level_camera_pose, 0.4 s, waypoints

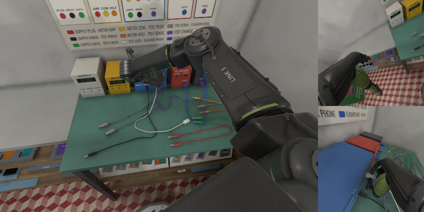R -17 498 585, 0 90 44, 97 -9 20, 3, tips 19 34 107, 20 60 108, 7 45 62, -11 43 55, -22 42 51. L -436 317 34, 1 100 0, 49 0 -87, 96, tips 15 12 123, 21 -106 124, 4 -106 125, -13 -107 122, -28 -104 102. Base. Head -29 49. Camera 575, 0 76 65, 100 0 0
R496624396500590544597491520003t500500500i500500500m500500500r500500500l500500500 L391579259501600500549500413096t500500500i500500500m500500500r500500500l500500500 B500500500 E500500

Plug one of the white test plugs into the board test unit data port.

R495624398501589546597487523000t503519488i503481487m500500501 L391579258500600500549500413096
